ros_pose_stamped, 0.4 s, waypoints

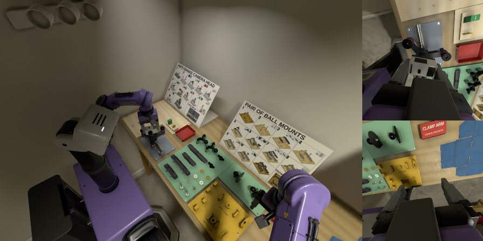R 401 -409 228, 0 0 -100, 0 -100 0, 94. L 335 225 145, 0 0 -100, 93 -36 0, 64. Base. Camera 102 -371 811, 42 57 -70, 79 -61 -2
right_pose: {position: {x: 0.4014, y: -0.4094, z: 0.2278}, orientation: {x: -1.000, y: 0.000, z: 0.000, w: 0.000}}
right_gripper: {position: 0.0940}
left_pose: {position: {x: 0.3350, y: 0.2250, z: 0.1448}, orientation: {x: -0.825, y: -0.566, z: -0.001, w: 0.000}}
left_gripper: {position: 0.0636}
base: {forward: 0.0000, left: 0.0000, turn_left: 0.000}

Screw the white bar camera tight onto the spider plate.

right_pose: {position: {x: 0.4013, y: -0.4092, z: 0.2280}, orientation: {x: -1.000, y: 0.000, z: 0.000, w: 0.000}}
left_pose: {position: {x: 0.3351, y: 0.2250, z: 0.1447}, orientation: {x: -0.834, y: -0.552, z: -0.001, w: 0.000}}
left_gripper: {position: 0.0806}
base: {forward: 0.0000, left: -0.0001, turn_left: 0.000}
